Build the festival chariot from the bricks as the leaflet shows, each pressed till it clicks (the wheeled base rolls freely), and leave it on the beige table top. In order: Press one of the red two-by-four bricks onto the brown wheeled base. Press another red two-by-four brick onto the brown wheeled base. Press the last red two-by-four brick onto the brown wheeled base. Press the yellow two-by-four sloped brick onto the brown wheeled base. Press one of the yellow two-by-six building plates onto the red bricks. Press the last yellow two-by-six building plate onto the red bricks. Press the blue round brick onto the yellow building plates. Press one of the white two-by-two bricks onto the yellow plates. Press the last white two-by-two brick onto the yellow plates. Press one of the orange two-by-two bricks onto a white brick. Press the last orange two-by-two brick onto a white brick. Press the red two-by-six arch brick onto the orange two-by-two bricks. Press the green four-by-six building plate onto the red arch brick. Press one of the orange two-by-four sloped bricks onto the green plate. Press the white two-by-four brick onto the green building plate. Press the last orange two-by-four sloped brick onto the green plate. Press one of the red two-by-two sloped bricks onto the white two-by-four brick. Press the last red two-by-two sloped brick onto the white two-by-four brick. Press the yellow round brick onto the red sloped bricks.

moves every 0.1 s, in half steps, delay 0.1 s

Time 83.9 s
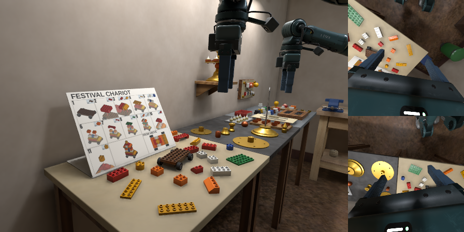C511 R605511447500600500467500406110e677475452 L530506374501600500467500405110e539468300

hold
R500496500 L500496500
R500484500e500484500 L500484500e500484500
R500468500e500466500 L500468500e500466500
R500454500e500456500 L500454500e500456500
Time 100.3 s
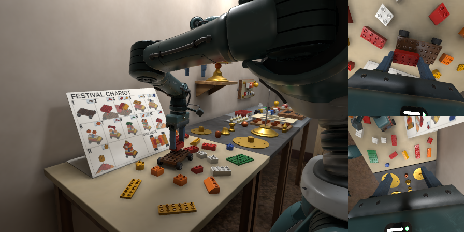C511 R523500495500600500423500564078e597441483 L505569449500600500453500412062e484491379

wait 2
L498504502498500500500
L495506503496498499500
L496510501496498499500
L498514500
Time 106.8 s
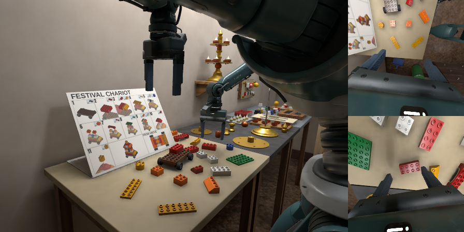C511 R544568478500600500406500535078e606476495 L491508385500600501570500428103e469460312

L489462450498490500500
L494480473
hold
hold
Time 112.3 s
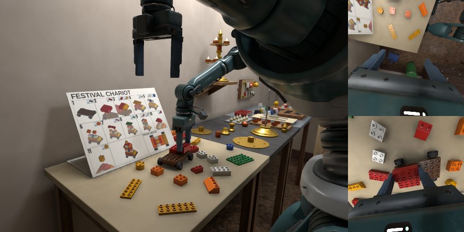C511 R510569446501600500452501412062e568480479 L489499374500600500577500436103e472459301

R500508500
R500506500
hold
R500506502
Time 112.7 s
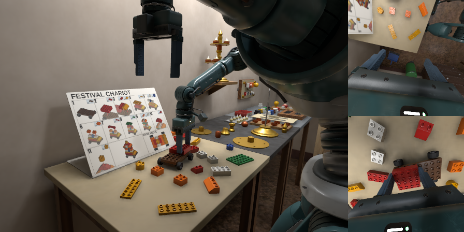C511 R510571446501600500452501412062e567481479 L489499374500600500577500436103e472459301

hold
hold
hold
R500512500
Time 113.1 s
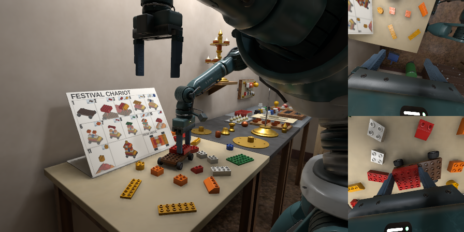C511 R510571446501600500452501412062e567482478 L489499374500600500577500436103e472459301

R500520500
R500526502
R502530502
R502530502
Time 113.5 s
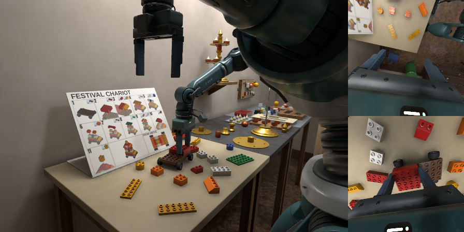C511 R510572446501600500452501412062e567482478 L489499373500600500577500436103e472459301

R501534504
R501536504
hold
hold
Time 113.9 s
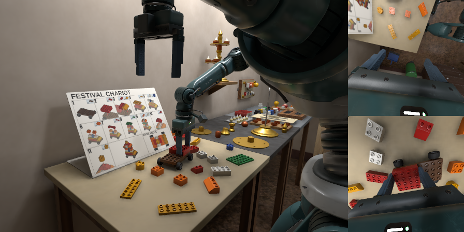C511 R510572445501600501452501412062e567482478 L489499373500600500577500436103e472459301

hold
hold
hold
hold
hold
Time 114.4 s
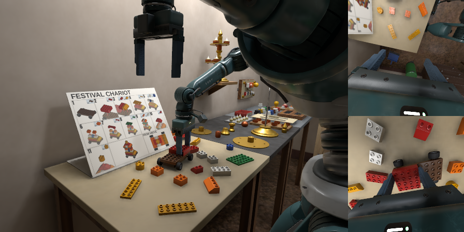C511 R510572445501600501452501412062e567482478 L489499373500600500577500436103e472459301

R503520507
R503506507
R502502502
R500500500500500500513
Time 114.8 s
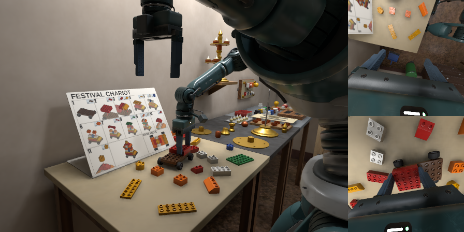C511 R510572446501600501452501412062e567482478 L489499374501600500577500436103e472460301

hold
hold
hold
R500496500
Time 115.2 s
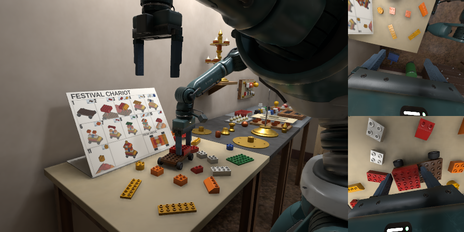C511 R510572446501600501452501412075e567482478 L489499374500600500577500436103e472459301

R500478502
R503456508500504500500
R517450537500520500500
R533456565498536500503
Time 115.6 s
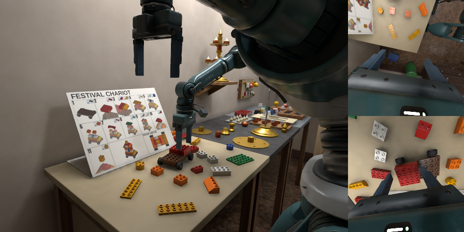C511 R511565447501600501450501414075e568479480 L489499374501600500577500436103e472459301

R541478585500550502500
R542502585500552502500e560492533
R531526563500536500500e540502520
R519540537500516500500
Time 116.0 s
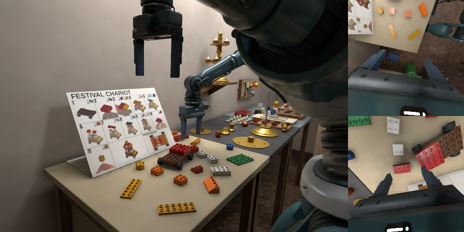C511 R519562465500600500423500436078e582475488 L489499374501600500577500436103e472459301

R508536515
R501520504
R500508500
hold
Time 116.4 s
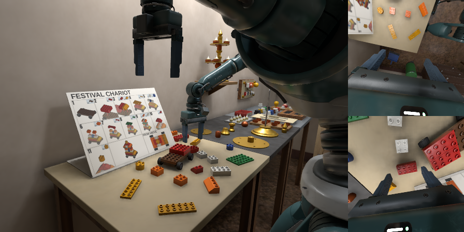C511 R521568468500600500421500439078e584478489 L489499374501600500577500436103e472460301

hold
hold
R496522501
R491544505500502500500
R493554503
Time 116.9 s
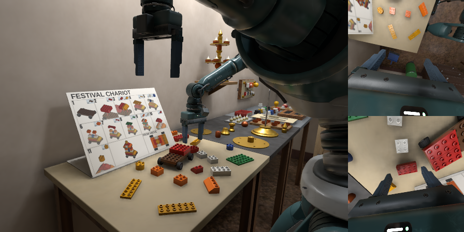C511 R521570468500600500421500439078e583479488 L489499374500600500577500436103e472460301

R498550502
R500530500
R500510500
hold
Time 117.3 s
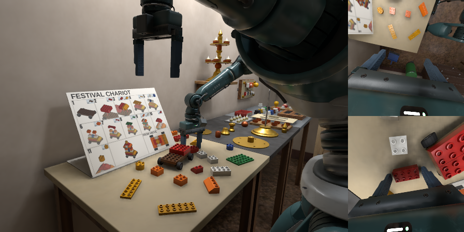C511 R520580469500600500420500439078e581485487 L489499374500600500577500436103e472460301

R500500500500500500460
R500500500500500500460
R500500500500500500460
R500500500500500500460
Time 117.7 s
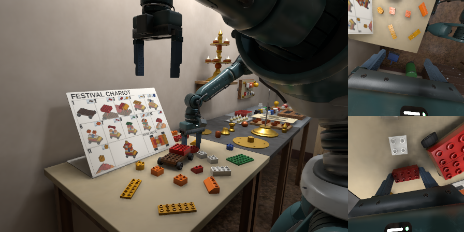C511 R520580469500600500421500439064e581485487 L489499374500600500577500436103e472460301

R500500500500500500490
R500500500500500500490
R500500500500500500490
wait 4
R500474500
R498450498500504500500
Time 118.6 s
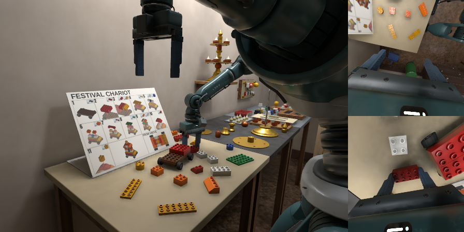C511 R520580468500600500421500439062e581485487 L489499374500600500577500436103e472460301

R495444493500532500500
R492454487500564498500
R488464482500582498500e490476497
R489474480500586500500e489482494
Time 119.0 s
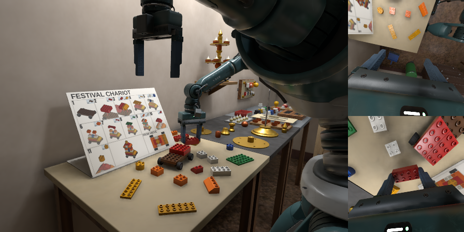C511 R519568466500600500406500467062e582480488 L489499374500600500577500436103e472460301

R487480478500588500500e485484492
R486482474500586500500
R477478460500574500500
R467472445500556500500
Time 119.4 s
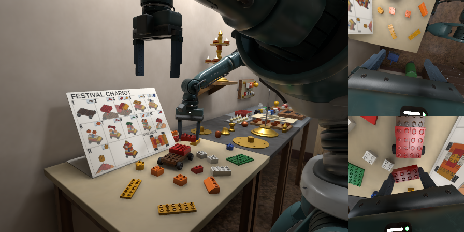C511 R515564461500600501405500530062e578476486 L489499374501600500577500436103e472460301

R454468425500530498500
R444470409500510500500
R448492414
R461514432
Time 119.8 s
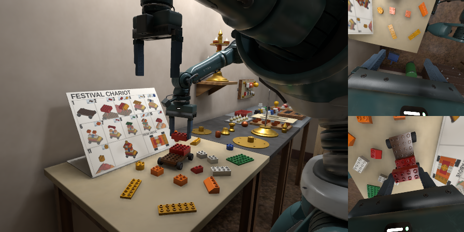C511 R507558446500600501412500548062e567474479 L489499374500600500577500436103e472460301

R479526463
R493526489
R500520500
R500512500
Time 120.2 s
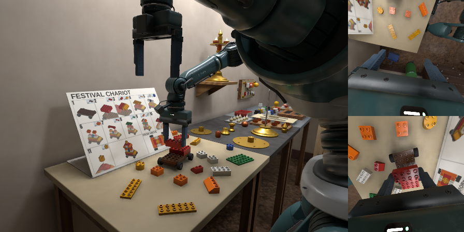C511 R501563437500600501412500548062e560478472 L489499374500600500577500436103e472460301

R500506500
hold
hold
hold
hold
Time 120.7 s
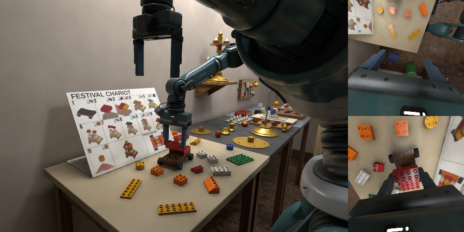C511 R501564437500600501412500548062e560479472 L489499374500600500577500436103e472460301

R498504500498502500500
R498508498
R498516498
R500522500
R502522502
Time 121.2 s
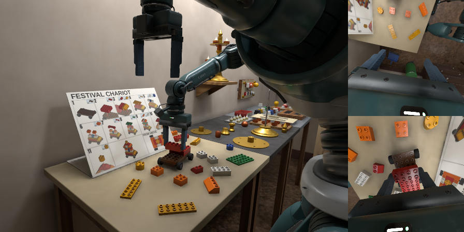C511 R501566437500600500412500548062e560480472 L489499374500600500577500436103e472460301

R502518502
R500514502
R500510500
R500508500
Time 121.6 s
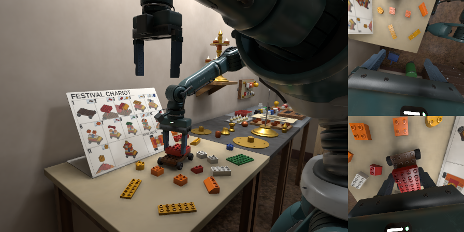C511 R501570437500600500412500548062e560483471 L489499374500600500577500436103e472460301

R500506500
R500504500
R500504500
hold
